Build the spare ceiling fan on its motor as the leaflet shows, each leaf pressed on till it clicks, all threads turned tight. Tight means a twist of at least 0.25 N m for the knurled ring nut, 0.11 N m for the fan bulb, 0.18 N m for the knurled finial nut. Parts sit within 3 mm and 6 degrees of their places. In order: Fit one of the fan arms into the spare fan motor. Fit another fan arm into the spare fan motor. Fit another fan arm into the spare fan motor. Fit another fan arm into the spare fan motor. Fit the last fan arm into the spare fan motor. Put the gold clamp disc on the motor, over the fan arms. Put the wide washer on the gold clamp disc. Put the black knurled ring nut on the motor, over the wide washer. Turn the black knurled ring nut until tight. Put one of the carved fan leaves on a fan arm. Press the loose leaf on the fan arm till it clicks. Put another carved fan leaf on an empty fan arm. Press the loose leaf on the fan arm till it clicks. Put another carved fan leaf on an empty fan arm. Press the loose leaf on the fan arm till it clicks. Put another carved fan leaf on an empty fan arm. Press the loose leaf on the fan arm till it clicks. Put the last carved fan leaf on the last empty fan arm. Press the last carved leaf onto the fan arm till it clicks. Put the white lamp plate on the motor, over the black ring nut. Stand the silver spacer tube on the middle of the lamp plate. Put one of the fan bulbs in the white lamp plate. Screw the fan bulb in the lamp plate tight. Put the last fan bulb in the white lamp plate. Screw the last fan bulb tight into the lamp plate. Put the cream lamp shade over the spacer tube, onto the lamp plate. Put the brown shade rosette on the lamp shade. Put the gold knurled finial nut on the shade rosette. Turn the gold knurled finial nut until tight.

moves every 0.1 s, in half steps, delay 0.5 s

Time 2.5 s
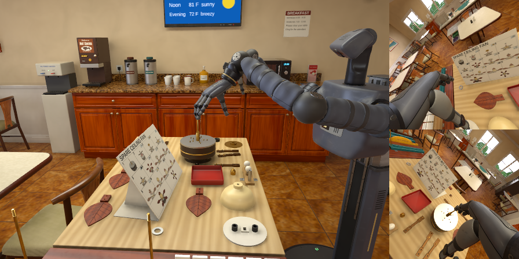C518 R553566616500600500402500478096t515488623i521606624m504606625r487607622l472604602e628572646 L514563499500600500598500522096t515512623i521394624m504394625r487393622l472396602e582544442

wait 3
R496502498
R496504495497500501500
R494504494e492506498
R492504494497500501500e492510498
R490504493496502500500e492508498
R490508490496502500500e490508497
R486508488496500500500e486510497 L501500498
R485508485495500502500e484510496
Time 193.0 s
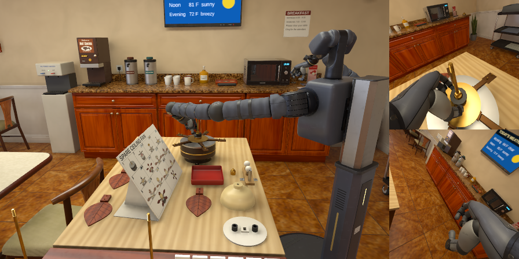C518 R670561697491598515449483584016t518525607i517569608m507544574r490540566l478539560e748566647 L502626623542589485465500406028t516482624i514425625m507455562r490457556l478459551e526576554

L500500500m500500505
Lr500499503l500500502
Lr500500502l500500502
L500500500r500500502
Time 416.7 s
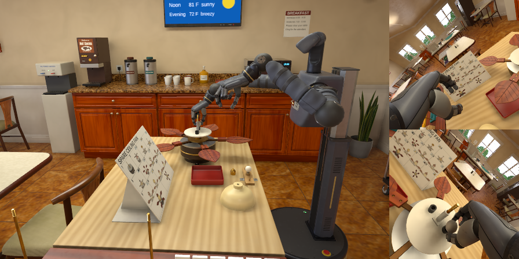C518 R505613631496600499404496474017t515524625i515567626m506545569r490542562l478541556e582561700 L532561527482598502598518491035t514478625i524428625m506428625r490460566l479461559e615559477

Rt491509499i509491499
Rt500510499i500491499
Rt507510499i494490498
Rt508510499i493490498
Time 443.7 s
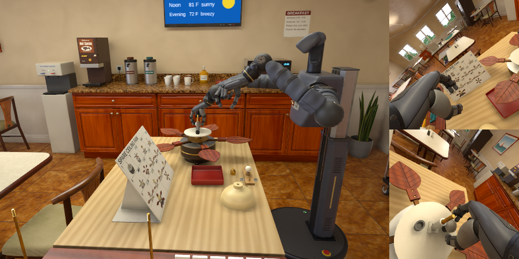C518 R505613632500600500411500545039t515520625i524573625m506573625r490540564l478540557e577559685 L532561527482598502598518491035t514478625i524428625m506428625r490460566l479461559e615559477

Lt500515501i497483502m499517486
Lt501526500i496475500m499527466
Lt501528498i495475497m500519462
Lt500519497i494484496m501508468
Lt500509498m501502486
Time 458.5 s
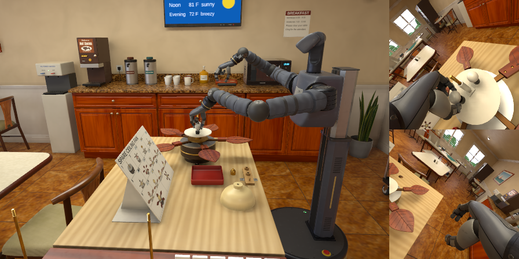C518 R548561711483599502402483508042t515519625i524575625m506575625r490540566l478539560e642552746 L503612613500600502591501458015t512474624i517433625m507455569r490459562l478460556e567570532

Lt496497500i503503500
Lt496500500i503500500
Lt496502500i504498500
Lt499504500i502497500
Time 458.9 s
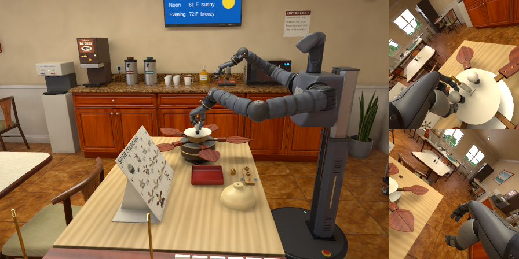C518 R548561711483599502402483508042t515519625i524575625m506575625r490540566l478539560e642552746 L504612613500600502591501458010t503471624i526437625m507455569r490459562l478460556e567570532

Lt505507500i495494500
Lt513509500i488492500
Lt516508500i484493500
Lt513503499i488498499
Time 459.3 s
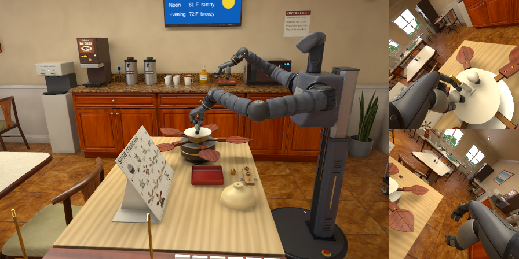C518 R548561711483599502402483508042t515519625i524575625m506575625r490540566l478539560e642552746 L504612613500600502591501458007t497469624i532438626m507455569r490459562l478460556e567570532

Lt507496499i494505499
Lt503490498i499511498
Lt501488498i501513498
Lt498490498
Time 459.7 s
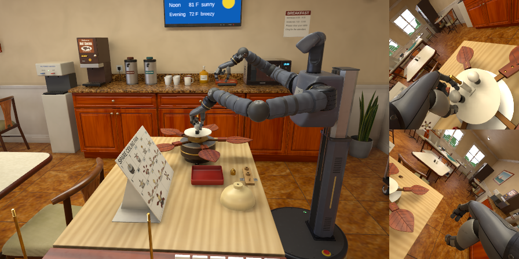C518 R548561711483599502402483508042t515519625i524575625m506575625r490540566l478539560e642552746 L504612613500600502591501458019t506477625i524431626m507455569r490459562l478460556e567570532

Lt497490498i502511497
Lt496489498i504511497
Lt495489498i505512497
L501500498t495487498i505512497
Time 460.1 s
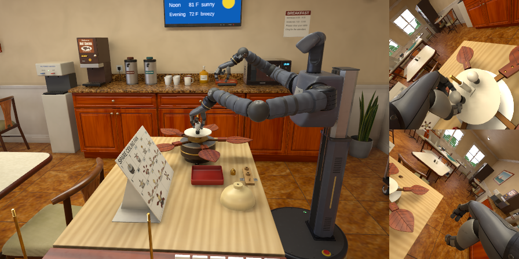C518 R548561711483599502402483508042t515519625i524575625m506575625r490540566l478539560e642552746 L503612613500600502591501458016t515475624i515433625m507455569r490459562l478460556e567570532

Lt496486498i505513497
Lt497486499i504514497
Lt499486499i502514497
Lt501487499i499513497
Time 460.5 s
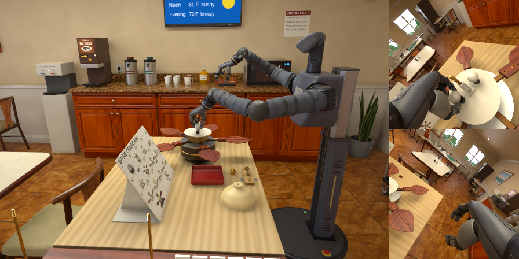C518 R548561711483599502402483508042t515519625i524575625m506575625r490540566l478539560e642552746 L503612613500600502591501458015t511475624i518433625m507455569r490459562l478460556e567570532

L500500500t497499500i503502500
Lt496502500i504499500
Lt496504500i503497500
Lt502506500i498494500
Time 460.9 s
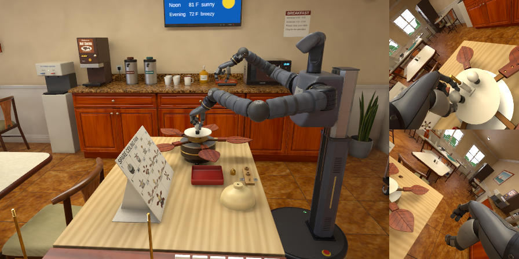C518 R548561711483599502402483508042t515519625i524575625m506575625r490540566l478539560e642552746 L504612613500600502591501458009t502470624i528437625m507455569r490459562l478460556e567570532

Lt510508500i491492500
Lt516508500i485492500
Lt515506500i486495500
Lt509500499i491502499
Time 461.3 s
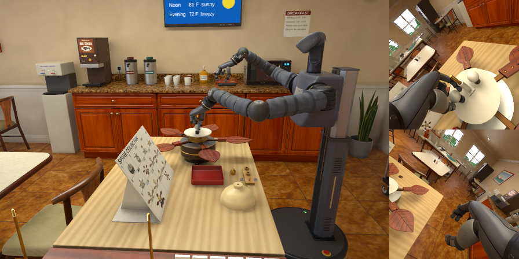C518 R548561711483599502402483508042t515519625i524575625m506575625r490540566l478539560e642552746 L504612613500600502591501458007t497469624i533439625m507455569r490459562l478460556e567570532

Lt504492499i497509499
Lt501488498i500513498
Lt499489499i502512498
Lt498490498
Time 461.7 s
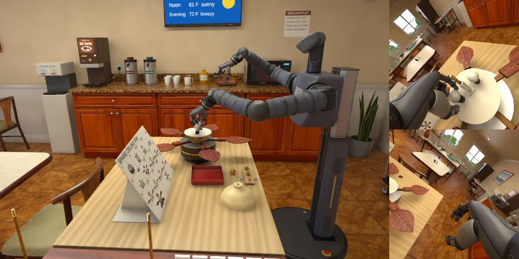C518 R548561711483599502402483508042t515519625i524575625m506575625r490540566l478539560e642552746 L504612613500600502591501458021t509478624i521429626m507455569r490459562l478460556e567570532

Lt497490498i504511497
Lt496489498i504512497
Lt495488498i505512497
Lt496487498i505513497
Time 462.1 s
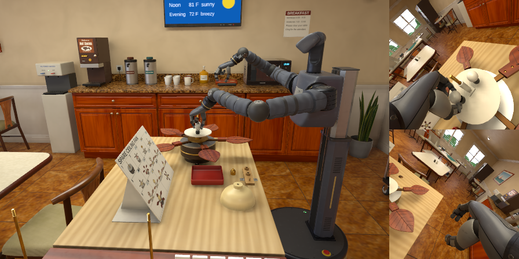C518 R548561711483599502402483508042t515519625i524575625m506575625r490540566l478539560e642552746 L504613613500600502591501458016t515475624i515433625m507455569r490459562l478460556e567570532

Lt496486499i504514497
Lt498486499i502514497
L500500500t500486499i500513497
Lt497498500i503503500
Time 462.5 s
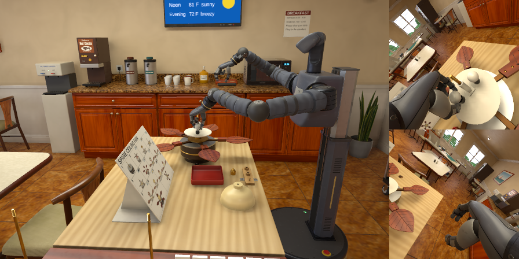C518 R548561711483599502402483508042t515519625i524575625m506575625r490540566l478539560e642552746 L504613613500600502591501458015t510474624i519434626m507455569r490459562l478460556e567570532

Lt497501500i504500500
Lt496503500i504498500
Lt499505500i500496499
Lt506508500i493493500
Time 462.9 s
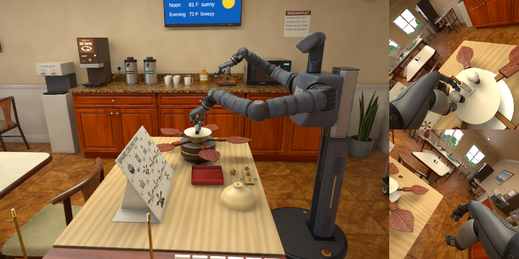C518 R548561711483599502402483508042t515519625i524575625m506575625r490540566l478539560e642552746 L504613613500600502591501458007t500469624i529438626m507455569r490459562l478460556e567570532

Lt514509500i487491500
Lt517507500i485494500
Lt512502499i489499499
Lt506495499i495506499
